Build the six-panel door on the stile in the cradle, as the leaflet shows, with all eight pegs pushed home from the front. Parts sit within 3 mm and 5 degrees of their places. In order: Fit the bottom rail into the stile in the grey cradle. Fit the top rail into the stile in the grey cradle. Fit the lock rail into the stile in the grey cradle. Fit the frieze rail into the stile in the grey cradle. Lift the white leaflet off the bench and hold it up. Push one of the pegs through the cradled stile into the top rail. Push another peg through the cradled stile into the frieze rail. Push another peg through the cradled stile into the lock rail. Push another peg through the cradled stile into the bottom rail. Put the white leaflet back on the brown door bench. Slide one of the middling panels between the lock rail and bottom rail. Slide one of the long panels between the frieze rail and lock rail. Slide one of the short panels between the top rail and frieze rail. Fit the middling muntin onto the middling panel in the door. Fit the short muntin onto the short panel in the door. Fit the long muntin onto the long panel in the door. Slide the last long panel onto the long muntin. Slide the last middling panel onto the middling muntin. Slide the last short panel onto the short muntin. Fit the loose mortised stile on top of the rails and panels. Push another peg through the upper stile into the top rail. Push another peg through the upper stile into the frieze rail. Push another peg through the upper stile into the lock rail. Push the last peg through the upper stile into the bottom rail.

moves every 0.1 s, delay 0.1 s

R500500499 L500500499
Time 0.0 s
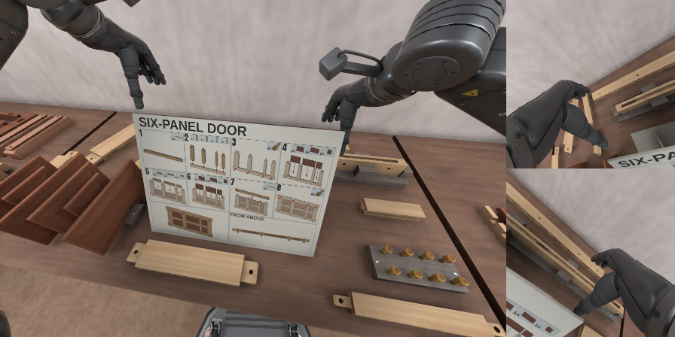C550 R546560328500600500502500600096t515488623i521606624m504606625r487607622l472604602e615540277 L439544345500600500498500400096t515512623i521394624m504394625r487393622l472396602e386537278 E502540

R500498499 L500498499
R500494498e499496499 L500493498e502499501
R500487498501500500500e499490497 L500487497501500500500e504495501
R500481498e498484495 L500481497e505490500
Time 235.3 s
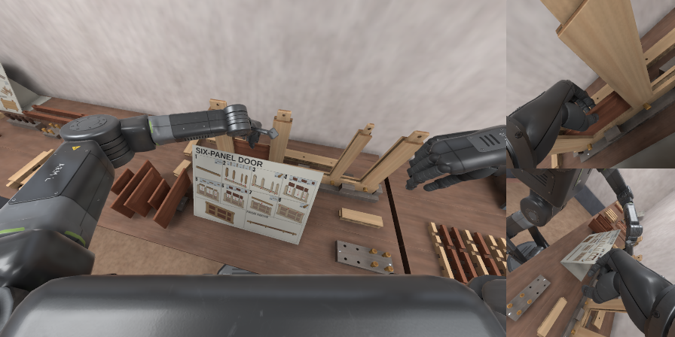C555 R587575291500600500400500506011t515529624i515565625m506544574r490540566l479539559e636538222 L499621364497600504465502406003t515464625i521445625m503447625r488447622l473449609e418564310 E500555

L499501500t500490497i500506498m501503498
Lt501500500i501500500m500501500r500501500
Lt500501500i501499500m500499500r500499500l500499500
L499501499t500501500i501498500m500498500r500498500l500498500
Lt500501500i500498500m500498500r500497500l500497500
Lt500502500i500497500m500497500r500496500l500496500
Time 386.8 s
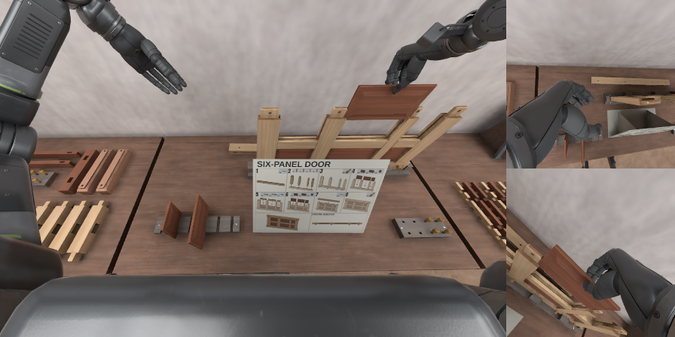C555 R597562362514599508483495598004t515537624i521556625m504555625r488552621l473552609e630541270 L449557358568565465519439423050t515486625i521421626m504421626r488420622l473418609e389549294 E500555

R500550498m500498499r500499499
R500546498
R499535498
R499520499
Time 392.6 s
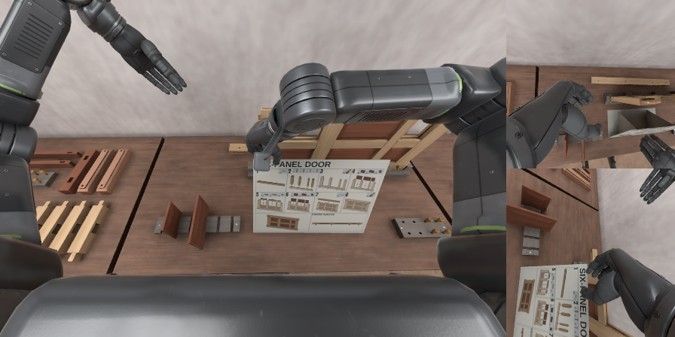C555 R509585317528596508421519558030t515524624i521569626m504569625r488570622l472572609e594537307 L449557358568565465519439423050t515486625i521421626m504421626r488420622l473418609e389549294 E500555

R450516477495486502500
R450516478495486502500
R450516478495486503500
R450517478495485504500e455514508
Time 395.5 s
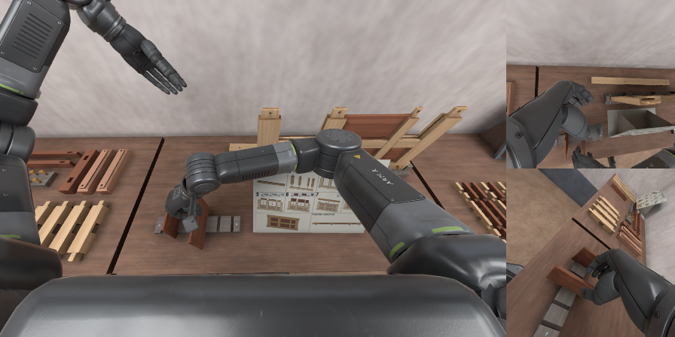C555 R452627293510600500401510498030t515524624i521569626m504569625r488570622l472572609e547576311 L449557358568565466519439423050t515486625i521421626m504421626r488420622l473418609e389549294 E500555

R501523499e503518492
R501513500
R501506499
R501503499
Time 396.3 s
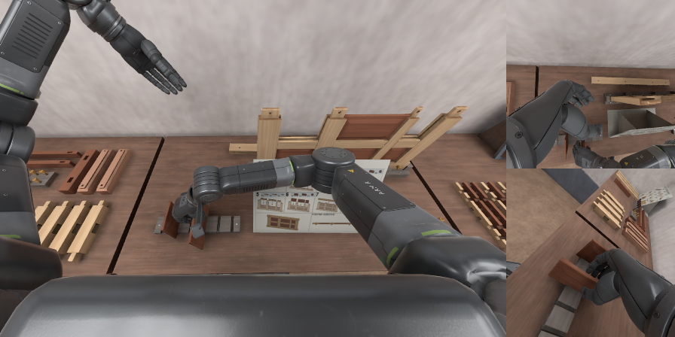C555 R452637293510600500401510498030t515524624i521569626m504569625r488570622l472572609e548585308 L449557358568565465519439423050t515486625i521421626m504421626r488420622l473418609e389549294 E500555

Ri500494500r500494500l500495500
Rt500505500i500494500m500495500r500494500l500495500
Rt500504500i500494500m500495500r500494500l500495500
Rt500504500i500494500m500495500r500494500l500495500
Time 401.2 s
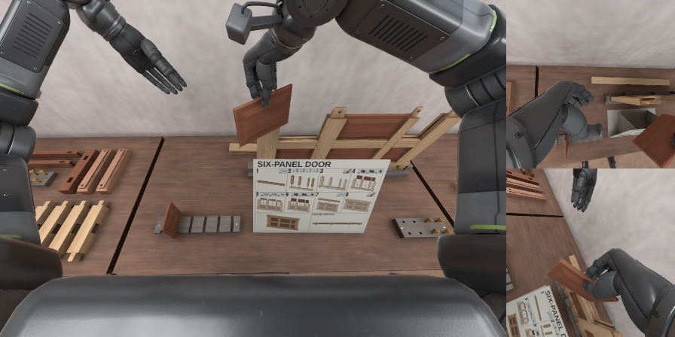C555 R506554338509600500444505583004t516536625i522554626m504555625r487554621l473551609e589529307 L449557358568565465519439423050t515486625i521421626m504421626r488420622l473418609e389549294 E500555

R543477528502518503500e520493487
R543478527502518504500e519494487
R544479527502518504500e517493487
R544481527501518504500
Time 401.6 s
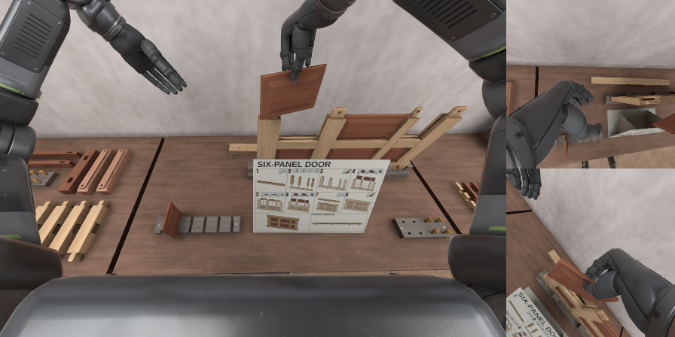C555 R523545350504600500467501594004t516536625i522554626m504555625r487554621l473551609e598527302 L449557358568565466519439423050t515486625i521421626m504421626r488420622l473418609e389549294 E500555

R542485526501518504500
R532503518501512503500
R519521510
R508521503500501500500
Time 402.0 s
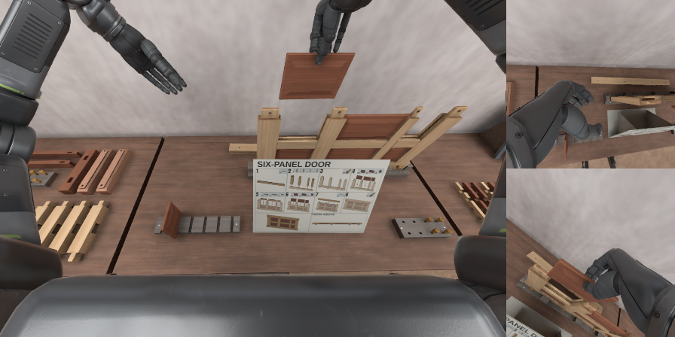C555 R537542359499600501486499599004t516536625i522554626m504555625r487554621l473551609e603527298 L449557358568565465519439423050t515486625i521421626m504421626r488420622l473418609e389549294 E500555

hold
hold
hold
hold
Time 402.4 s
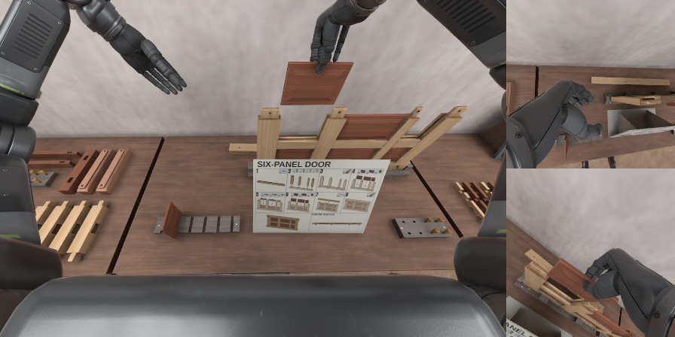C555 R539547361499600501487499599004t516536625i522554625m504555625r487554621l473551609e605530298 L449557358568565465519439423050t515486625i521421626m504421626r488420622l473418609e389549294 E500555

hold
hold
Rt500520493i498485494m500499500
hold
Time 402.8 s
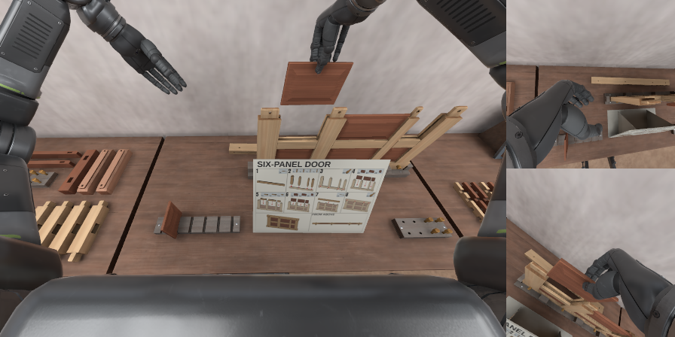C555 R539547361499600501487499599004t516536625i521554626m504555625r487554621l473551609e605530298 L449557358568565465519439423050t515486625i521421626m504421626r488420622l473418609e389549294 E500555

hold
hold
R498504499500503498500
R497509500501506496500
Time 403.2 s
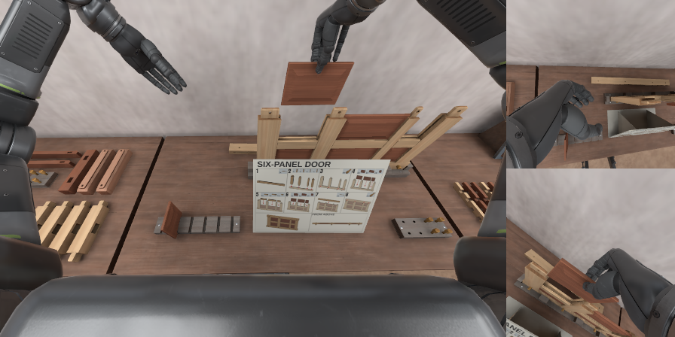C555 R539547361499600501487499599004t515536625i520555626m504555625r487554621l473551609e605530298 L449557358568565465519439423050t515486625i521421626m504421626r488420622l473418609e389549294 E500555

R498513500
R499516499
R500518498
R501517498
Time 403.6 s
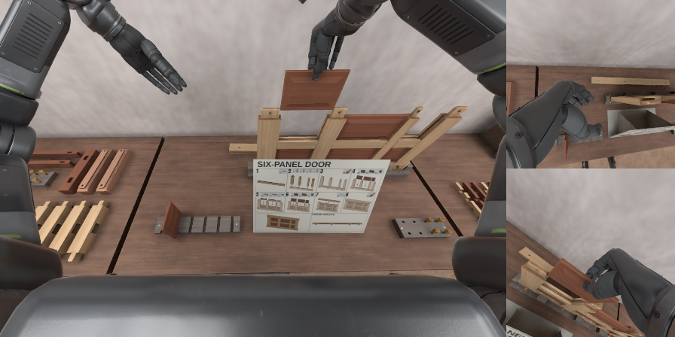C555 R538553361502600501492499600004t515536625i520555626m504555625r487553621l473551609e604531299 L449557358568565465519439423050t515486625i521421626m504421626r488420622l473418609e389549294 E500555

R501510499
R500504499500501500500
hold
hold
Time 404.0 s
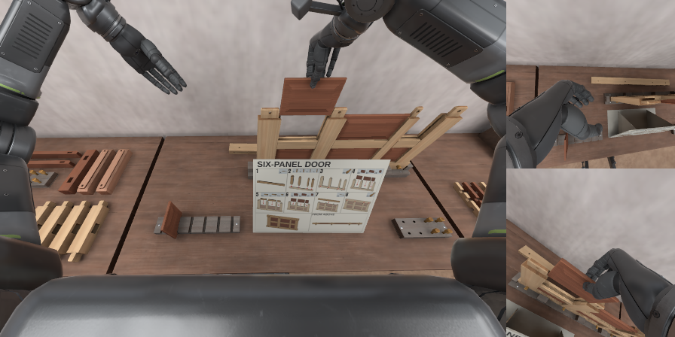C555 R538557361502600501493499600004t515536625i520555626m504555625r487553621l473551609e605534299 L449557358568565465519439423050t515486625i521421626m504421626r488420622l473418609e389549294 E500555

hold
hold
hold
R503500499500499502500
R505502499501498504500t501519493r501498499e509501493
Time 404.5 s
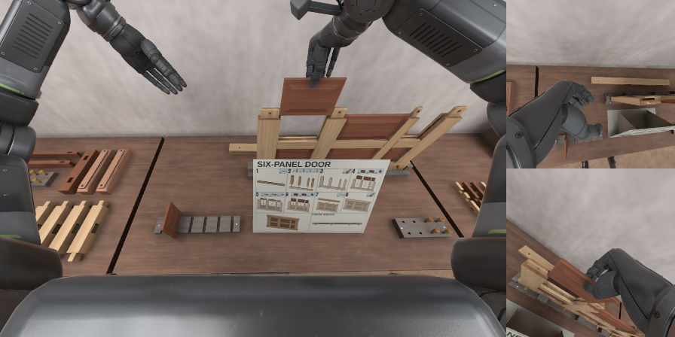C555 R538557361502600501493499600004t515536625i520555626m504555625r487553621l473551609e605534299 L449557358568565465519439423050t515486625i521421626m504421626r488420622l473418609e389549294 E500555

R505505499e508502494
R502506498
R500505498
R500502499
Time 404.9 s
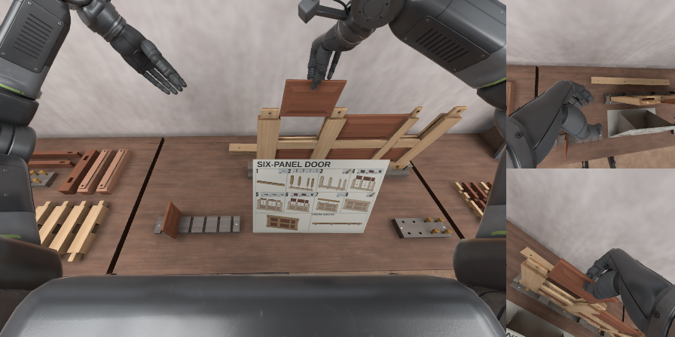C555 R539558361499600502491498600004t515536625i520554626m504555625r488554621l473551609e607535297 L449557358568565465519439423050t515486625i521421626m504421626r488420622l473418609e389549294 E500555

R500501499500500499500
R499502499500500498500
R498503498500500497500
R497504498
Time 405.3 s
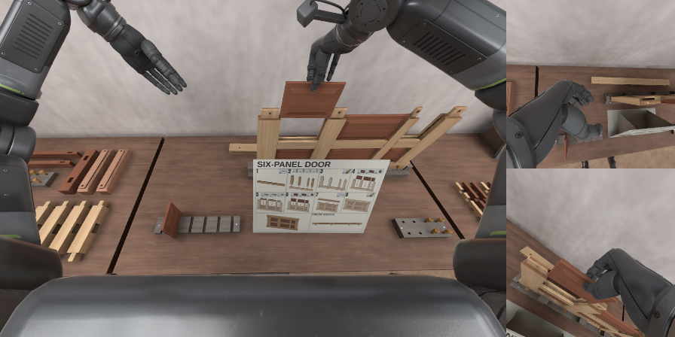C555 R539559361500600502491498600004t515536625i520554626m504555625r488554621l473551609e607535297 L449557358568565465519439423050t515486625i521421626m504421626r488420622l473418609e389549294 E500555

R498505499
R499506499m499499499r500499500
hold
hold
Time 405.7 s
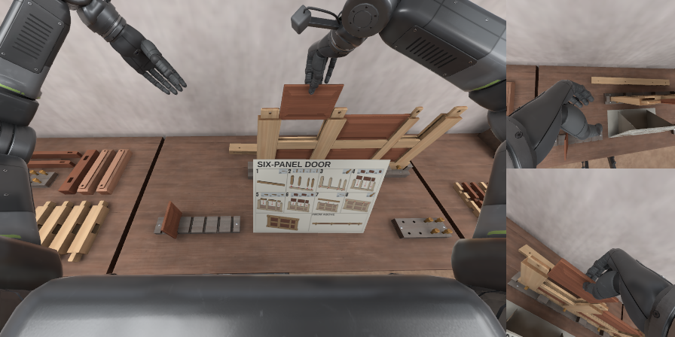C555 R539561361502600502491498600004t515536625i520554626m504555625r488554621l473551609e607535298 L449557358568565465519439423050t515486625i521421626m504421626r488420622l473418609e389549294 E500555

hold
hold
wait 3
R500520498501501498500
R499540498
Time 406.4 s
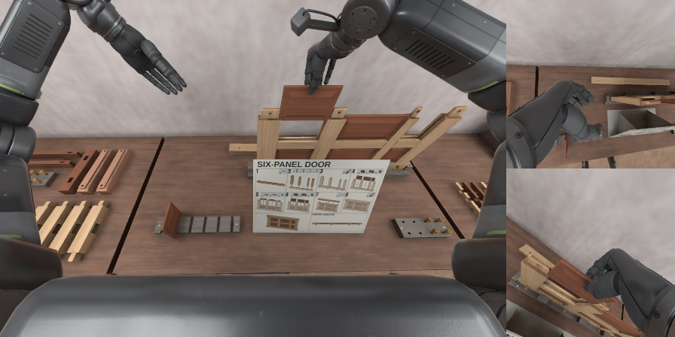C555 R539562361502600502491498600004t515536625i520555626m503555625r488554622l473551609e607536298 L449557358568565465519439423050t515486625i521421626m504421626r488420622l473418609e389549294 E500555

R499552498500501498500
R500547499r500497499
R500535498e504513498
R500520498
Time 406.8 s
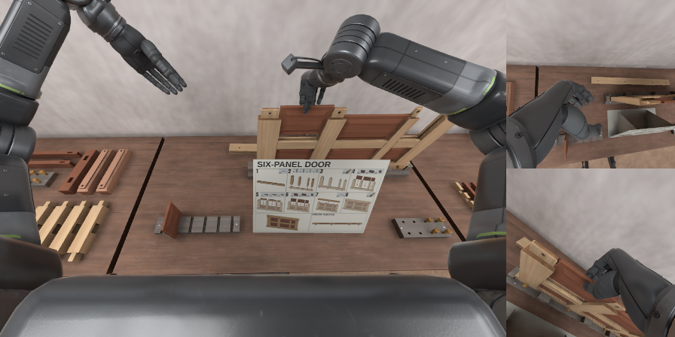C555 R538580361504600502492498600004t515536625i520555626m503555625r488554622l473551609e608544298 L449557358568565465519439423050t515486625i521421626m504421626r488420622l473418609e389549294 E500555

R499509499
R499507499
R500504499
hold
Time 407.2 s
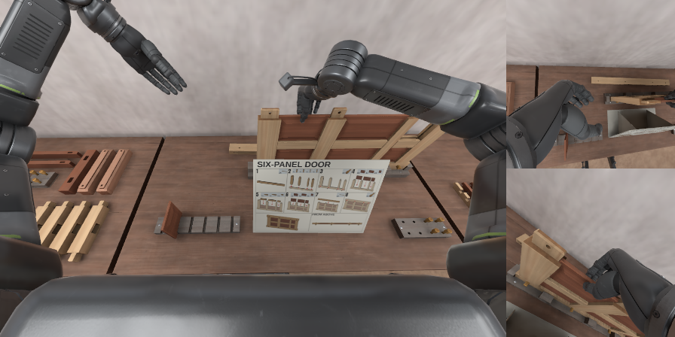C555 R538586361504600503492498600004t515536625i520554626m503555625r487554622l473551609e608546298 L449557358568565465519439423050t515486625i521421626m504421626r488420622l473418609e389549294 E500555

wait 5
R500501499t500509497i500492497m500499500r500499499
Rt499500500i500499500m500499500r500499500
Rt500499500i500501500m500501500r500501500l500501500
Rt500499500i500502500m500502500r500502500l500502500
Rt500499500i500502500m500503500r500503500l500503500
Rt500498500i500503500m500504500r500503500l500504500
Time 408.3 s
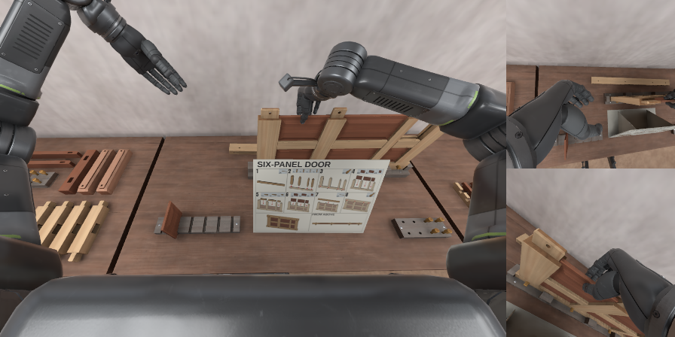C555 R538586361504600503492498600008t514534625i520556626m503556625r487555622l473552609e608546298 L449557358568565465519439423050t515486625i521421626m504421626r488420622l473418609e389549294 E500555

Rt501493499i500510499m500508500r500510500l499512500
Rt501492499i501510499m500509500l499511501
Rt500495499m501507500r500508500l500509501
Rt500498500r500504500l500507500
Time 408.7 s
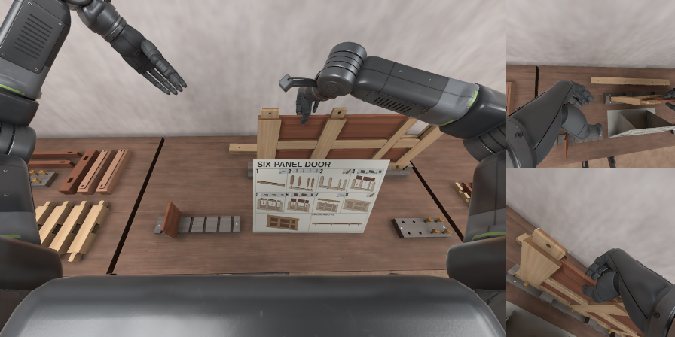C555 R538586361504600503492498600022t515528624i520565625m503564625r487564622l472563609e608546298 L449557358568565465519439423050t515486625i521421626m504421626r488420622l473418609e389549294 E500555

hold
hold
hold
hold
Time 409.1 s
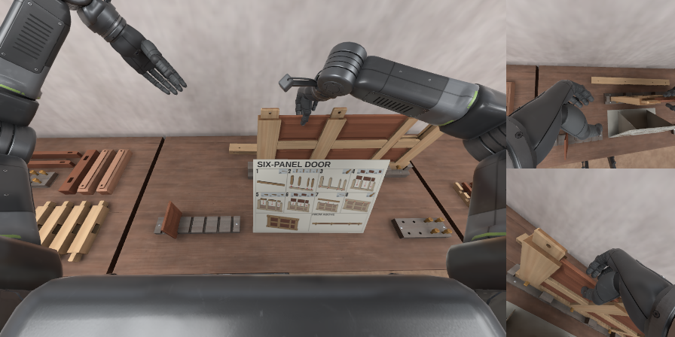C555 R538586361504600503492498600027t515526624i521568625m504568625r487568622l472570609e608546298 L449557358568565465519439423050t515486625i521421626m504421626r488420622l473418609e389549294 E500555

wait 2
R501487499
R500473498t500499500i500502500m500502500r500502500l500502500
R496462496501498498500
R491462491501495496500
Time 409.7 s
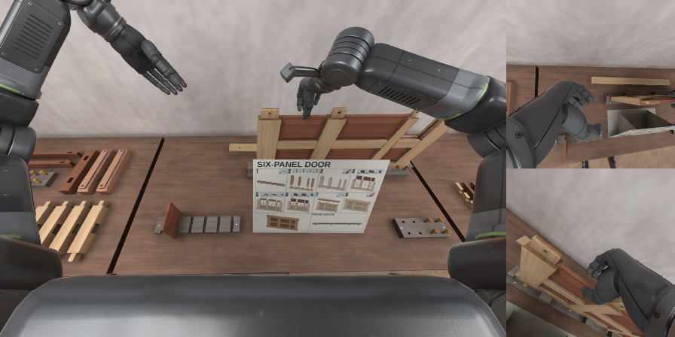C555 R538579361505600503492498600029t515525624i521569625m504569625r487569622l472571609e608544298 L449557358568565465519439423050t515486625i521421626m504421626r488420622l473418609e389549294 E500555

R478471481500490493500t500499500
R466486471499486491500e481481511
R457498466499483491500
R456504466498483493500
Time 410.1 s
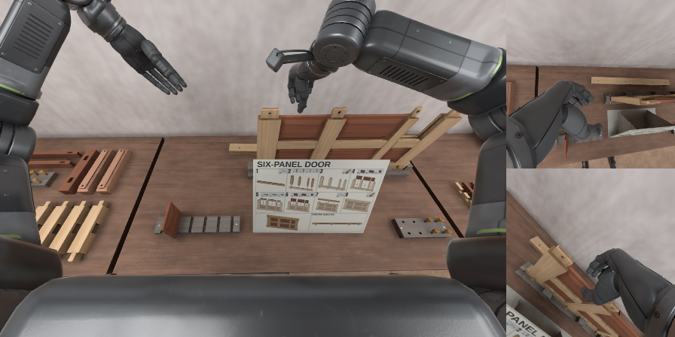C555 R528569352514599505477499597030t515525624i521570625m504570625r487570622l472571609e603537301 L449557358568565465519439423050t515486625i521421626m504421626r488420622l473418609e389549294 E500555

R455508466497484495500
R455510467497484496500
R455511467497484497500
R455512468496483498500e467500514
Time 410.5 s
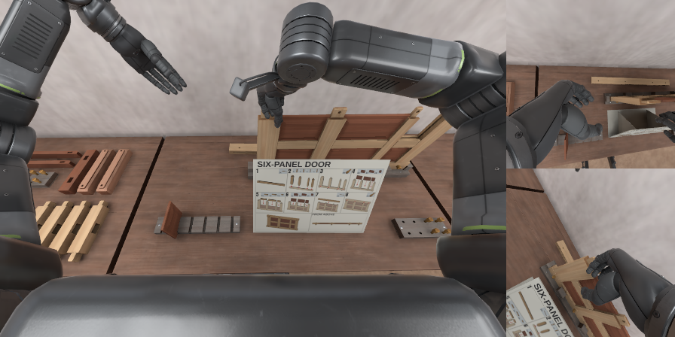C555 R510572339521598505455505589030t515524624i521570625m504570625r487570622l472571609e592534307 L449557358568565465519439423050t515486625i521421626m504421626r488420622l473418609e389549294 E500555

R454513468496483499500e468501513
R454514469496483500500e467504512
R454515470496482501500e467508511
R455516471496482502500e467510509
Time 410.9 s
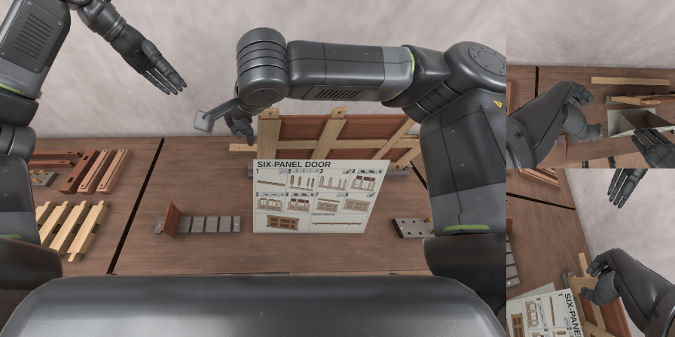C555 R491578326521598505435510575030t515524624i521570625m504570625r487570622l472571609e578535313 L449557358568565465519439423050t515486625i521421626m504421626r488420622l473418609e389549294 E500555

R455516471496482503500e467512508
R455516472496483503500e465512506
R455517472496482503500
R455519473496482504500
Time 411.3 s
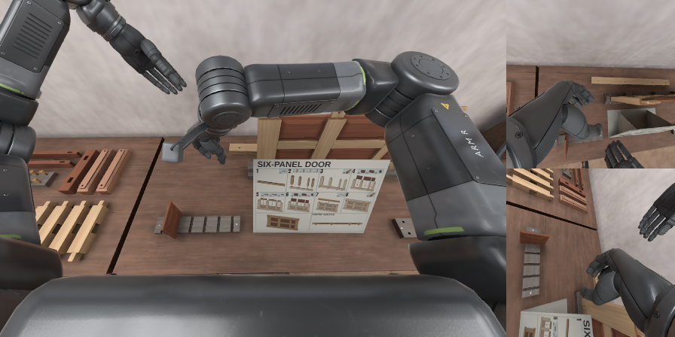C555 R472584315517598504418512556030t515524624i521570625m504570625r487570622l472571609e564539316 L449556358568565466519439423050t515486625i521421626m504421626r488420622l473418609e389548294 E500555

R455519473497481505500
R455520474497481505500e467516500
R456521474497481505500e469507498
R457522476497482505500e469507496
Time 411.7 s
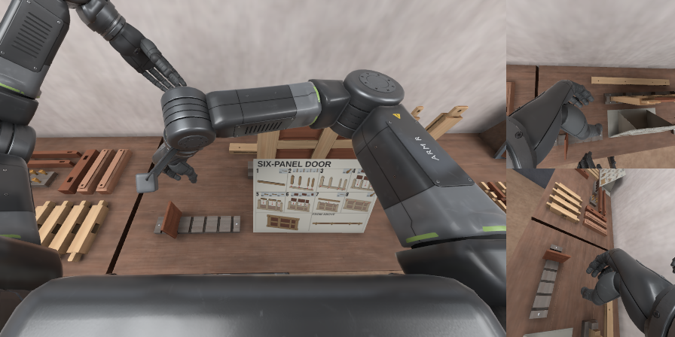C555 R453592304511599503405509531030t515524624i521570625m504570625r487570622l472571609e549546316 L449557358568565465519439423050t515486625i521421626m504421626r488420622l473418609e389549294 E500555

R458524476497482506500e469515495
R459527477498482506500e469526493
R463532480498485506500e472535491
R467537483499488505500e475536489
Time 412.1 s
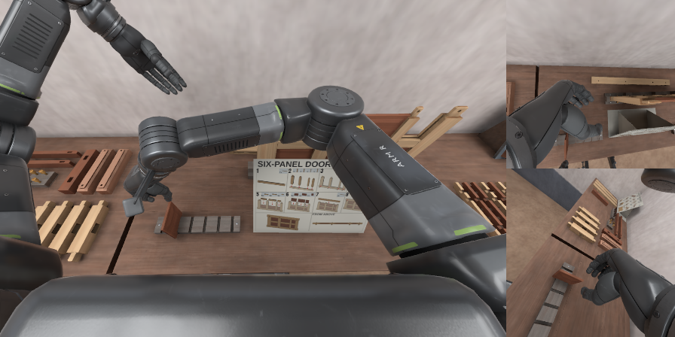C555 R436602294503600501400503506030t515524624i521570625m504570625r487570622l472571609e536552314 L449557358568565465519439423050t515486625i521421626m504421626r488420622l473418609e389549294 E500555

R480543489499493503500e486541489
R492542495e495547488
R500529499e502535492
R502511500e502515496
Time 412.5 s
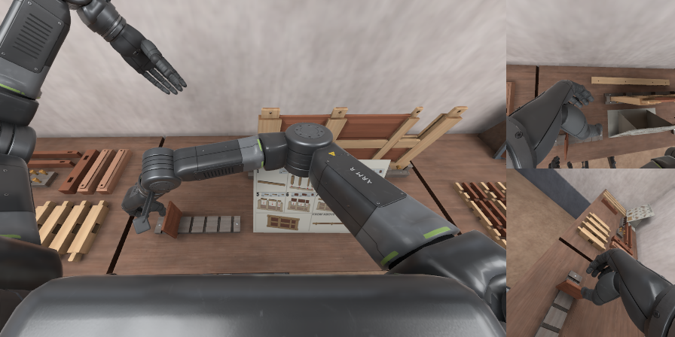C555 R428618290500600499400500497030t515524624i521570625m504570625r487570622l472571609e529568309 L449557358568565466519439423050t515486625i521421626m504421626r488420622l473418609e389549294 E500555

Re501501500
hold
hold
hold
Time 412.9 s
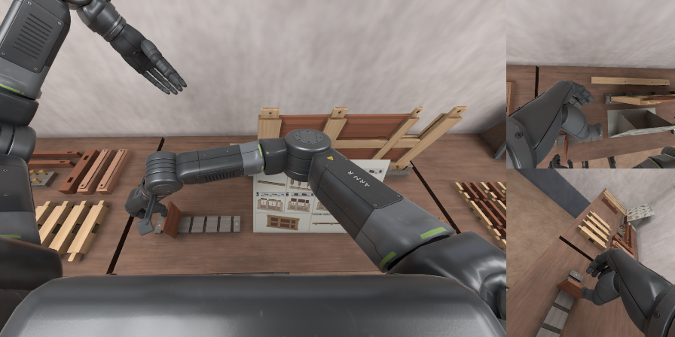C555 R428619290500600500400500497030t515524624i521570625m504570625r487570622l472571609e529572309 L449557358568565466519439423050t515486625i521421626m504421626r488420622l473418609e389549294 E500555

hold
hold
hold
R502501500
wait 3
R502510501
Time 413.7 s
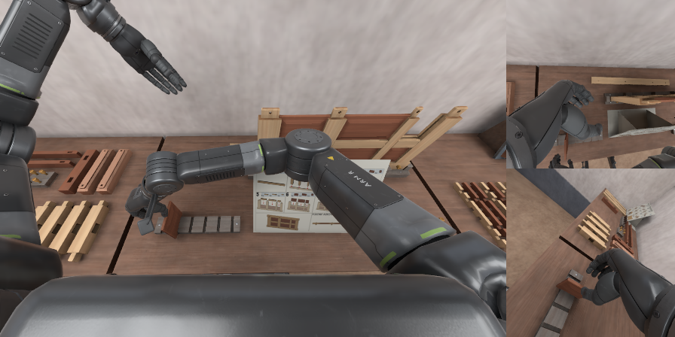C555 R428619290500600500400500497030t515524624i521570625m504570625r487570622l472571609e529572309 L449557358568565466519439423050t515486625i521421626m504421626r488420622l473418609e389549294 E500555

R502521502e502519494
R502532502e502530489
R501535500e502535486
R501531499e502531486
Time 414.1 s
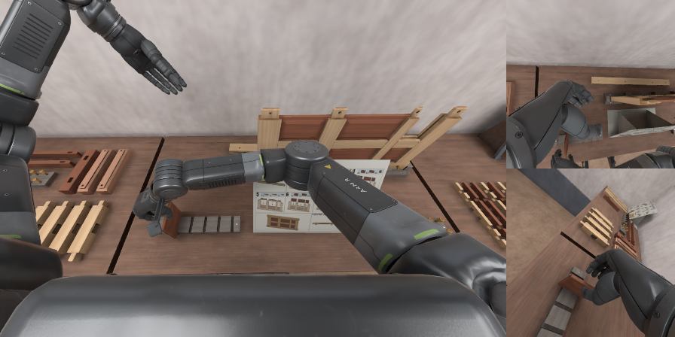C555 R429629291500600500400500497030t515524624i521570625m504570625r487570622l472571609e530579306 L449557358568565465519439423050t515486625i521421626m504421626r488420622l473418609e389549294 E500555

R501523499e501522489
R501512499
R501507499
hold
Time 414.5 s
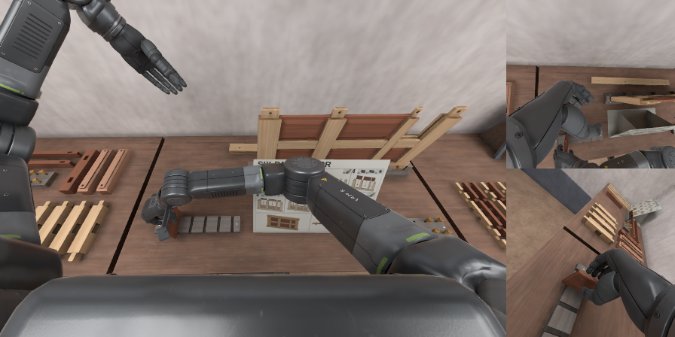C555 R429637291500600500400500497030t515524624i521570625m504570625r487570622l472571609e530588302 L449557358568565466519439423050t515486625i521421626m504421626r488420622l473418609e389549294 E500555

hold
hold
Rt500505500i500496500m500495500r500495500l500495500
hold
Rt500505500i500496500m500495500r500495500l500495500
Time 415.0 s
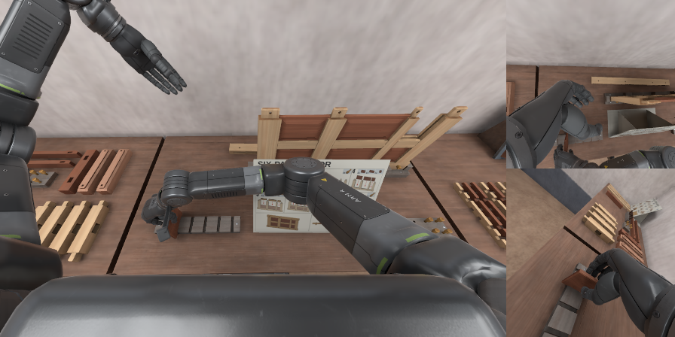C555 R429637291500600500400500497026t515527624i521568625m504567625r487567622l472569609e530588302 L449557358568565465519439423050t515486625i521421626m504421626r488420622l473418609e389549294 E500555

Rt500504500i500496500m500495500r500495500l500495500
Rt500504500i500496500m500495500r500495500l500495500
Rt500504500i500496500m500495500r500495500l500495500
Rt500504500i500496500m500495500r500495500l500495500
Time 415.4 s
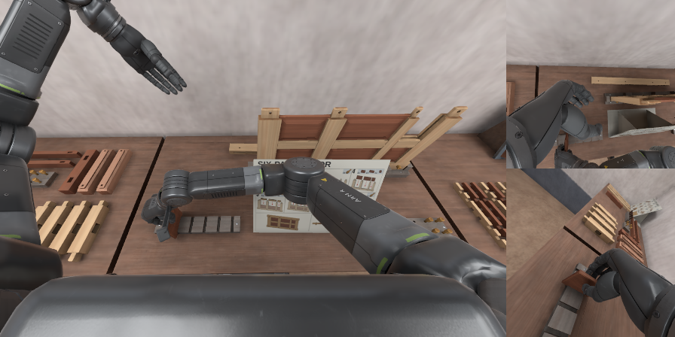C555 R429637291500600500400500497016t515532624i521563625m504561625r487561622l472563609e530588302 L449557358568565466519439423050t515486625i521421626m504421626r488420622l473418609e389549294 E500555

Rt500504500i500495500m500495500r500495500l500495500
Rt499500500i500495500m500499500r500494500l500495500
Rt500499500i500495500r500494500l500495500
Ri500495500r500499499l500496500
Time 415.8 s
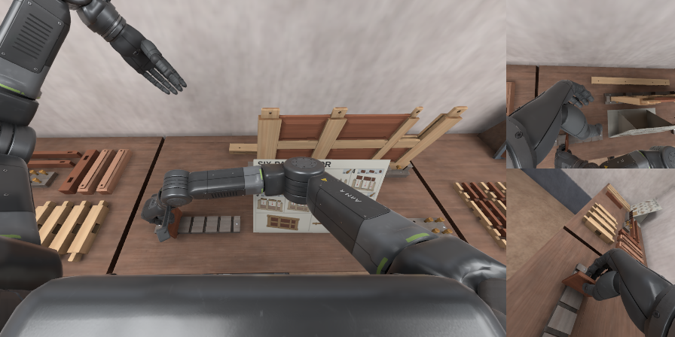C555 R428637291500600500400500497010t515533625i521557626m504558626r487555622l472556609e530588302 L449557358568565466519439423050t515486625i521421626m504421626r488420622l473418609e389549294 E500555

Rt500504499i500499500m500499500r501498499
Rt501513497i500498499m500497499
Rt502520494i500494497m500495498
Rt502522492i500490496m500495498r500497499
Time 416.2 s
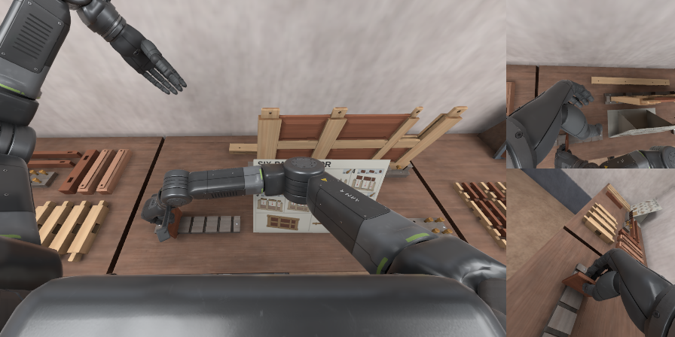C555 R428637291500600500400500497009t515533625i521556626m504557625r488554622l472553609e530588302 L449557358568565466519439423050t515486625i521421626m504421626r488420622l473418609e389549294 E500555

Rr500496498l500499500
Ri499489496m500494498
Rr501495498l501498499
Rr501496498
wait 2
R501496500t502521492l500500501
R501491499
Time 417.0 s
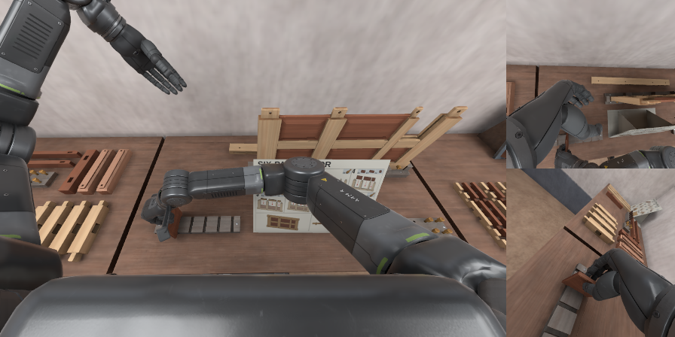C555 R429637291500600500400500497006t515534624i521555625m504556625r488554621l473552609e530588302 L449557358568565466519439423050t515486625i521421626m504421626r488420622l473418609e389549294 E500555

R501487499
R501485499l500498499
R501483500
R501481500
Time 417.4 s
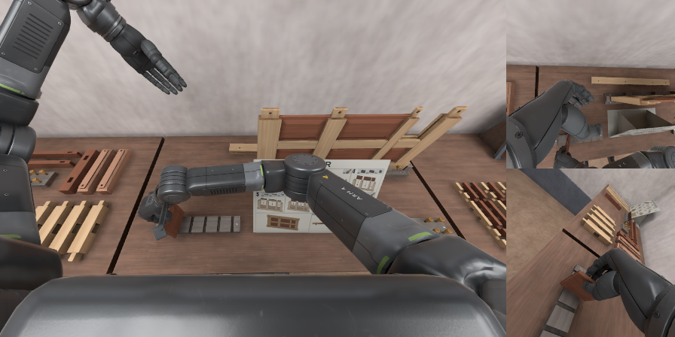C555 R429632291500600500400500497005t516536624i521556626m504555625r488553621l473551609e530586303 L449557358568565465519439423050t515486625i521421626m504421626r488420622l473418609e389549294 E500555

R501478499501500500500
R501475499
R501472499
R501468499e498475510
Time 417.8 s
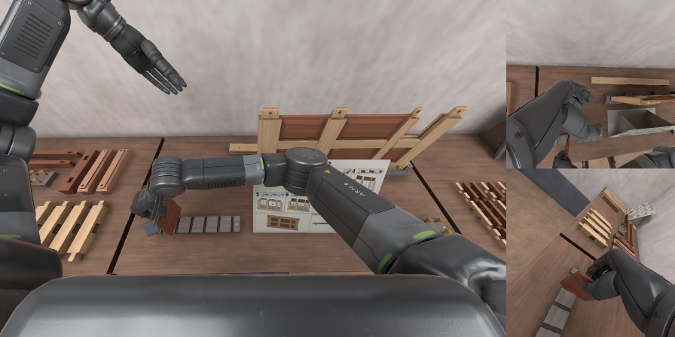C555 R429622291500600500400500497005t516536624i521556626m504555625r488553621l473551609e530582305 L449557358568565465519439423050t515486625i521421626m504421626r488420622l473418609e389549294 E500555

R501463499t500519493i499488495r500498499l500501500e498461514
R502459499e500451515
R505455500501499502500e505447514
R511452502503498504500e513447513
